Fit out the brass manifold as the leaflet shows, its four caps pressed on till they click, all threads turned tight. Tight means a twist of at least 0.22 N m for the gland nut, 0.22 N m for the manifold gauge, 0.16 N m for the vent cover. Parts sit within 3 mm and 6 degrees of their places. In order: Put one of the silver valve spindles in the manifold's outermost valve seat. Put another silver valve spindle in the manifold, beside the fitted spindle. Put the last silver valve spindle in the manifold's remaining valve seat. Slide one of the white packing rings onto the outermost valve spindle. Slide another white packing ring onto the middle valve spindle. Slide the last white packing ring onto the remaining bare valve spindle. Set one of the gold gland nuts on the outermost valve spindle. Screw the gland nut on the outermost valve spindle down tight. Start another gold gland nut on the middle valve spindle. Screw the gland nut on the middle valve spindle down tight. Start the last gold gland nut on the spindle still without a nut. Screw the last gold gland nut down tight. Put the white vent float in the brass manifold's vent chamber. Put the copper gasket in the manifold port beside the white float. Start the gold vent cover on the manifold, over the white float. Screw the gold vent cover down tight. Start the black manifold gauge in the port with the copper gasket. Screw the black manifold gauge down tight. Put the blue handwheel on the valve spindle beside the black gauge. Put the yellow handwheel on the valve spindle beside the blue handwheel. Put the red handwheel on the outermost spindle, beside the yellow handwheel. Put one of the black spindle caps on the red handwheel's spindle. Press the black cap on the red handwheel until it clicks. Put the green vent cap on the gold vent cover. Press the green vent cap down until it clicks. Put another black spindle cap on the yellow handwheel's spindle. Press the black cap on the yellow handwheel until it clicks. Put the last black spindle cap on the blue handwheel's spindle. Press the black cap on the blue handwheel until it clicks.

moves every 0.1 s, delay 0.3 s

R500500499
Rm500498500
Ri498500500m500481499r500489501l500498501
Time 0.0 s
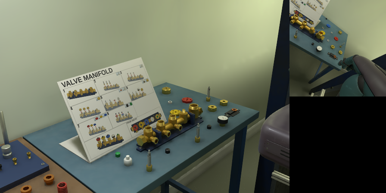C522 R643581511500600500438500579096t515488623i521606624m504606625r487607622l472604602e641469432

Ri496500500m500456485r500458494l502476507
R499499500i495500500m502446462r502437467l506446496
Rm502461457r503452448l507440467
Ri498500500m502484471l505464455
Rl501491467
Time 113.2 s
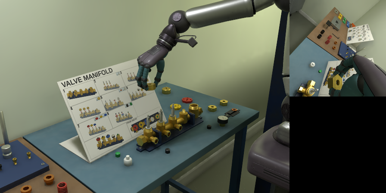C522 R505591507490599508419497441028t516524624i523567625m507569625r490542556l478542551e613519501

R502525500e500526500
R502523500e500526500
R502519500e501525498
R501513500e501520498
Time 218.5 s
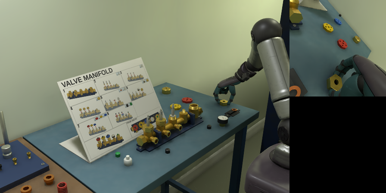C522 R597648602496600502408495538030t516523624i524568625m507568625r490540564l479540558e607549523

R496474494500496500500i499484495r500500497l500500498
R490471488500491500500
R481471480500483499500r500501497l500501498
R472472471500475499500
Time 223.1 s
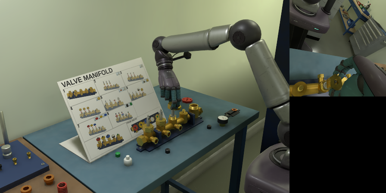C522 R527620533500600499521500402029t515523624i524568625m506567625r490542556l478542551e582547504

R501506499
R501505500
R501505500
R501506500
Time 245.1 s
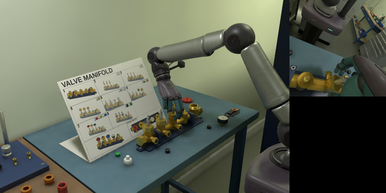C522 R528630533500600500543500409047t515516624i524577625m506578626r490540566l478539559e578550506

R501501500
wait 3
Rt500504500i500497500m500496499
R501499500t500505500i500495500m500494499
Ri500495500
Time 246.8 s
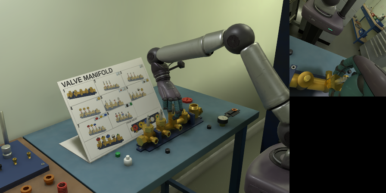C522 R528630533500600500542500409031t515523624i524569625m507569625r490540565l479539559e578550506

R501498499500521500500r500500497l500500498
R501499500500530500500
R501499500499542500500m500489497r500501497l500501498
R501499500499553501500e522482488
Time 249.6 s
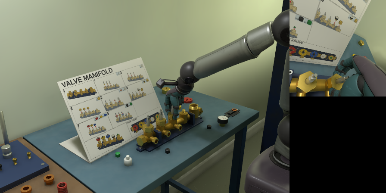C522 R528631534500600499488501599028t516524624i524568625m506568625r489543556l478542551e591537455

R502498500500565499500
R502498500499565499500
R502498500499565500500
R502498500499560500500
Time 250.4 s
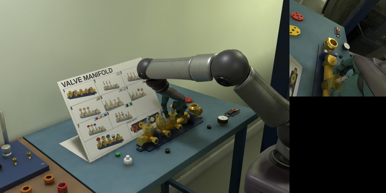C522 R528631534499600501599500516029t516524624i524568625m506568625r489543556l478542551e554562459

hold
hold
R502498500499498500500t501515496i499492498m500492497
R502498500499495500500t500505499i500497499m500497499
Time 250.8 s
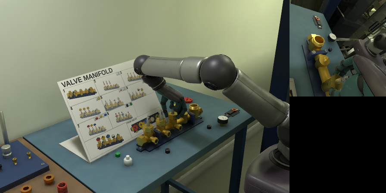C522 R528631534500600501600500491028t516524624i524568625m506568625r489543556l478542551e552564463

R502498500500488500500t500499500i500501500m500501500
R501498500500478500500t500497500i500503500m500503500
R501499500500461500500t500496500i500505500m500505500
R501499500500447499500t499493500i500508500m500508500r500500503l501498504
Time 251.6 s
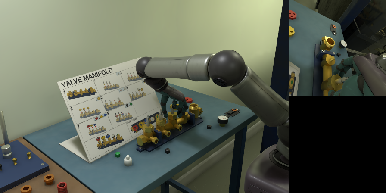C522 R528631534500600499591501540044t516517624i524576625m506576626r490542558l478540553e562555454

R500500499501433500500r500500502l500500502
R500500499501433500500
R500500499501436501500l501500501
R501500499500440501500r500499501l501500501
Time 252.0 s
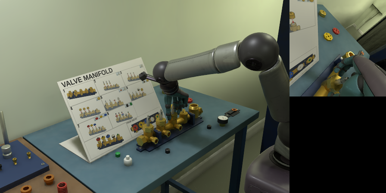C522 R528631534500600499535501594047t515516624i524578625m506578626r490541564l478540557e583541452

R501500499500449501500
R501499499500458501500r500500501
R501498500501466501500l500499501
R501498500500469501500
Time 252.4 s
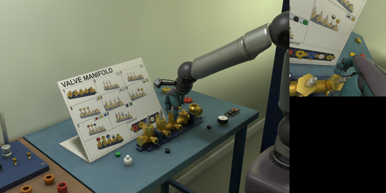C522 R528631534501600499461501592046t515516624i524578625m507578626r490540565l479540559e602532464

R502498501500471501500
R502498501500470501500
R501498500500470501500
R501499500500469501500
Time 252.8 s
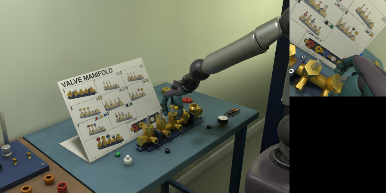C522 R528631534501600500429501571046t515516624i524578625m507578626r490540566l478539560e607531471

R500499500500469501500
R500499500500462501500
R500498499500452501500
R501499499500443501500
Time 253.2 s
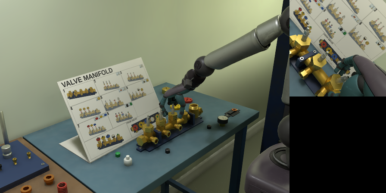C522 R528631534501600500407501537046t515516624i524578625m507578626r490540566l478539560e609531477

R501499500500437501500
R502500500500435501500e466518540
R502500500500433500500
R503500500500433500500
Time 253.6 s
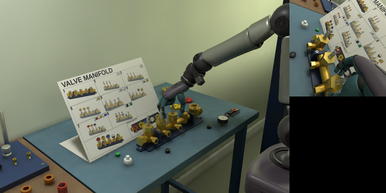C522 R528631533501600500401501490046t515516624i524578625m507578626r490540566l478539560e604532484

R503500500500433499500
R503501500500433499500
R503501500500433498500
R502500500500439498500e469522514
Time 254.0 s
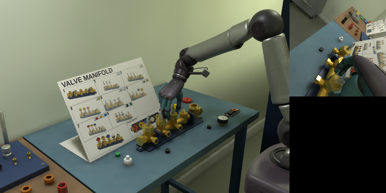C522 R528630534499600501446500416046t515516624i524578625m507578626r490540566l478539560e591541500

R502500500500450498500
R502500500500465499500
R502500500
hold
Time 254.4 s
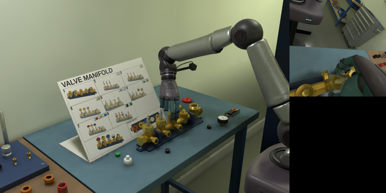C522 R528630533499600500519500402046t515516624i524578625m507578626r490540566l478539560e581548507

R501499500501498499500
hold
hold
hold
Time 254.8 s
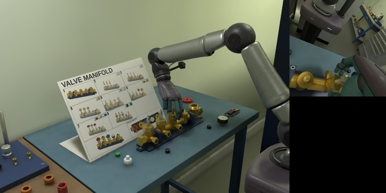C522 R528631533499600499541500409046t515516624i524578625m507578626r490540566l478539560e579550507

Rt500505500i500495500m500495500
hold
Ri500495500m500494500
Rt500503500i500495500m500494500
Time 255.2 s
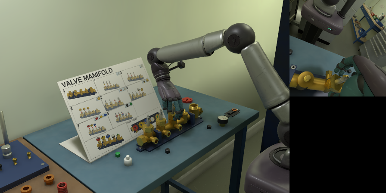C522 R528631533500600500542500409046t515517624i524578625m507578626r490540566l478539560e579550507

Rt500503500i500495500m500494500
Rt500499500i500495500m500499500
Ri500495500
Rt500507499i499498499m500495498
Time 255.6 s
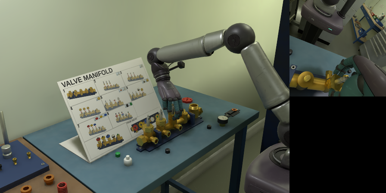C522 R528631533500600500542500409033t515521624i524570625m507570626r490540566l478539560e579550507

Rt501520496i499492498m499489497r500500497l501501498
Rt502530491i498486496m499484494
R501499500500503501500t503532489i498484495m499483493r500500497l501501497
R501499500500508501500t503532489i498483495m499482493r500500497
R501498499500516500500m499482493l501500498
R501498499500525500500r500500497l500500498
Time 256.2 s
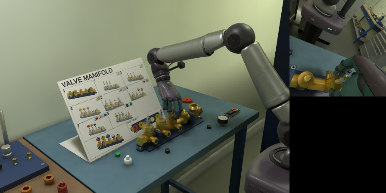C522 R528631534500600500542500409029t515524624i524567625m506569626r490540564l479540558e579550507

R501498499499536500500l500500498
R501498500499548501500r500501497l500500498
R501498500499556501500e524481484
R501498500499560501500t505531489r500501497l500501498
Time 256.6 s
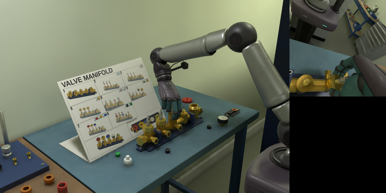C522 R528631534500600501521501402027t514524624i525566625m506567626r490540560l479540555e582548507

R501498500499560500500
R501498500499561501500
R501498500500561501500t506531489r500501499l500501499
R501498500500561501500
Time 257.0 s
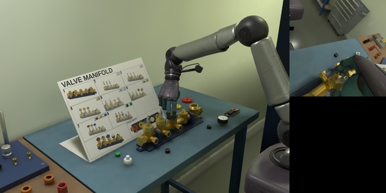C522 R528631534500600500457500410027t513524624i525566625m506567626r490541557l478541552e591541500

R501498499500560500500
R501498500500560500500
R501498500501556501500
R501498499501547501500
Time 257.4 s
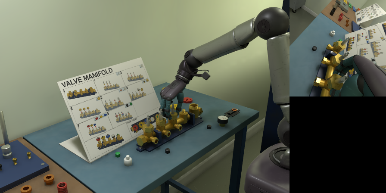C522 R528631534500600500411500454027t514524624i525566625m506567626r490542556l478542551e599535491

R501498499501538501500
R501498500501534500500
R501498500501531500500
R501498499501530500500
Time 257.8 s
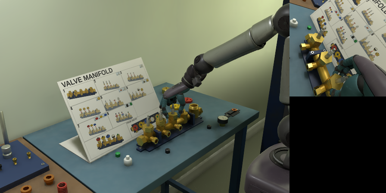C522 R528631534500600499403501526027t514525624i525567625m505567626r490542556l478542551e609531478

R501498499501529500500
R501498500501529500500e491501482
R501499500501531500500t507530489i496483494r500501500
R501499500501534499500
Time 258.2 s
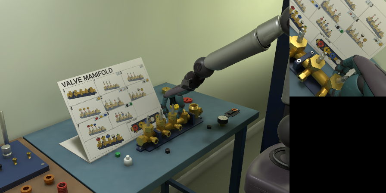C522 R528631534500600499420501560027t514525624i525567625m505567626r490542556l478542551e609531473

R501498500502538499500
R500498500502539499500
R500498500502538499500
R500498500501534499500e467513474
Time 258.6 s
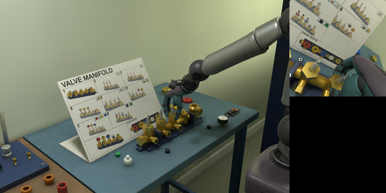C522 R528631534499600498449501586027t516525624i524567625m505567626r490543556l478542551e603532466

R501498500501529499500
R501498500501525499500
R501498500501523499500t504530489
R501498500501523499500
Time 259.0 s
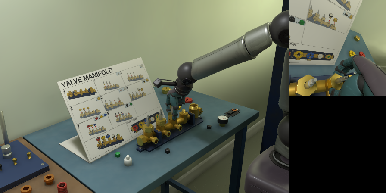C522 R528631534499600499486501599027t516525624i524567625m505567626r490543556l478542551e595535459

R501498500500523499500
R501498500500523499500
R501498501500523499500
R501498500500523500500
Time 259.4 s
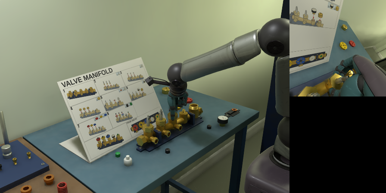C522 R528631534499600500520500598027t515525624i524567625m505567626r490543556l478542551e585540453

R501498500500523500500
R502498500500523500500
R502498500500523499500
R502498500500523499500
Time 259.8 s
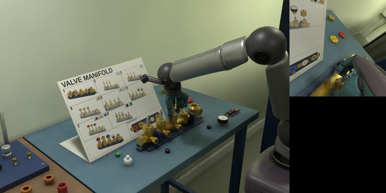C522 R528631534499600500546500589027t514525624i524567625m505567626r490543556l478542551e577545452

R502498500500523500500
R502498500500523500500
R502498500500524500500
R502498500500524500500
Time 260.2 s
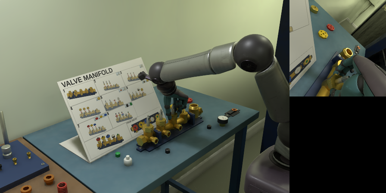C522 R528631534500600500568500573027t514525624i524567625m505567626r490543556l478542551e569550452

R502498500500523500500
R502498499499520500500
R502498499499515500500
R502498499499511500500t511531489m500483492
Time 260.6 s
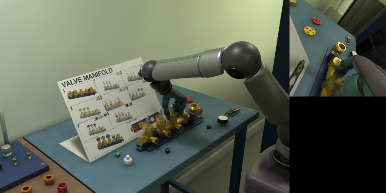C522 R528631534500600500584500554027t512525624i524566625m506567626r490543556l478542551e564553454

R502498499500509500500
R502498499500509500500t513531489
R502498499500509500500
R502498500499509500500
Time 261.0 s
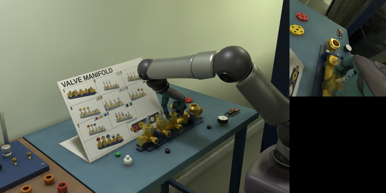C522 R528631534500600500593500536026t510525623i524566625m506567626r490543556l478542551e560557457

R502498500499508500500t514531489
R502498499499508500500
R502499500500500500500t515532488
hold
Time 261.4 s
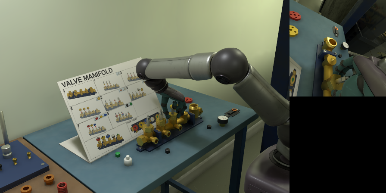C522 R528631534500600500596500527026t510525624i524566625m507567626r490543556l478542551e558558458

Rt516532488
hold
hold
R501498500t513529491i497485495m499485493
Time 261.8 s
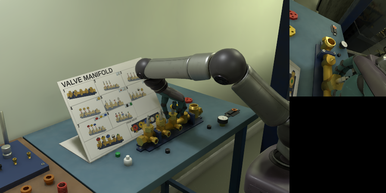C522 R528631534500600500596500526026t511525624i524566625m507567625r490543556l478542551e558558458

R501497500t507514497i498493498m499493497
R501496500t500499500i500501500m500501500
R501493500t500498500i500503500m500502500
R502485500t501496500i500504500m500504500
R502477501t503490500i500511500m500511499r500499502l500499501
R502467500t504490500i499509500m500511499r500500504l500500503
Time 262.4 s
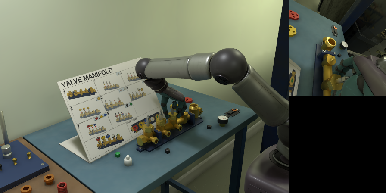C522 R528631534501600500597500526032t510522624i525569625m507569626r490543556l478542551e558558458

R501461499500499500500t503495500m500506500r500499503l500499504
R499460494501495500500t502500500r500497504l501497504
R496465488501491499500t501502500m500499500r500497504l501498505
R490473479501485498500
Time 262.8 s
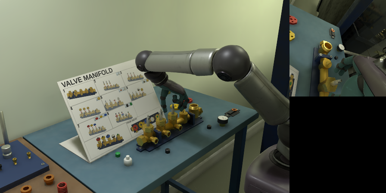C522 R528621534500600500597500526051t514513624i524578625m507580625r490542559l478541554e561555459

R482481471502480498500r500500502
R473488461502475498500r500500502l500500501
R466492454502471499500
R462496448502468499500
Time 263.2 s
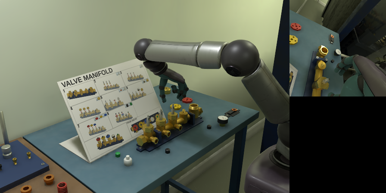C522 R526611529502600501593498537049t515515624i524579625m507579625r490539563l479539559e565552457

R460499446502466500500r500501501
R461504447502466500500
R462509450501467500500
R465518455500469500500
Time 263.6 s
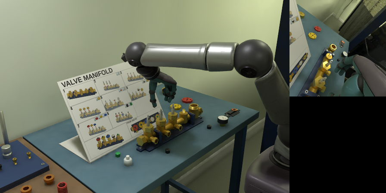C522 R512609511502600505570495571049t515515624i524579625m507579625r490540565l478539559e571550446

R467527461499471500500
R470536465497471501500
R470542468496471501500
R473542472496473500500
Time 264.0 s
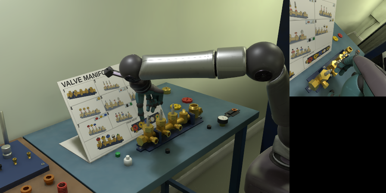C522 R498614495501600506538494592049t515515624i524579625m507579625r490540566l478539559e574550440

R477539477497477500500
R483531482497482500500
R487524487498486500500
R493513493
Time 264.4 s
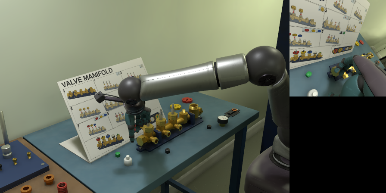C522 R488629484500600502507498600049t515515624i524579625m507579625r490540566l478539559e573553437

hold
hold
hold
R501499500
